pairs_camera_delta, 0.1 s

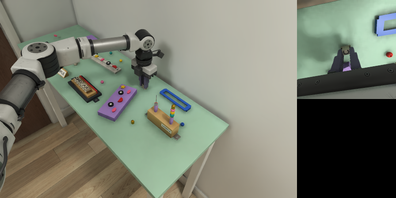R -21 -68 917, -2 71 71, 73 50 -48, 17. Base. Camera 629, 1 -70 -71

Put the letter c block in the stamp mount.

position x=+0 y=-4 z=-4 rotation rx=+0.0 ry=+0.0 rz=+0.0 grip=-17
